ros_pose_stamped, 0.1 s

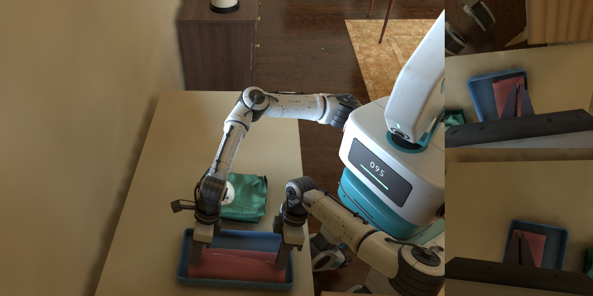R 656 -122 822, 36 10 -93, -47 -84 -27, 3. L 451 14 832, 27 16 -95, 49 83 28, 8. Base. Camera 778 371 1790, -30 -63 -72, -88 48 -5
right_pose: {position: {x: 0.6559, y: -0.1219, z: 0.8221}, orientation: {x: -0.946, y: 0.265, z: -0.160, w: 0.097}}
right_gripper: {position: 0.0030}
left_pose: {position: {x: 0.4510, y: 0.0144, z: 0.8316}, orientation: {x: 0.269, y: 0.950, z: 0.115, w: 0.109}}
left_gripper: {position: 0.0077}
base: {forward: 0.0000, left: 0.0000, turn_left: 0.000}

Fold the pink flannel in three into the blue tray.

right_pose: {position: {x: 0.6501, y: -0.1309, z: 0.8169}, orientation: {x: -0.942, y: 0.261, z: -0.162, w: 0.133}}
right_gripper: {position: 0.0008}
left_pose: {position: {x: 0.4449, y: 0.0055, z: 0.8263}, orientation: {x: 0.266, y: 0.945, z: 0.150, w: 0.121}}
left_gripper: {position: 0.0058}
base: {forward: -0.0003, left: 0.0000, turn_left: 0.000}
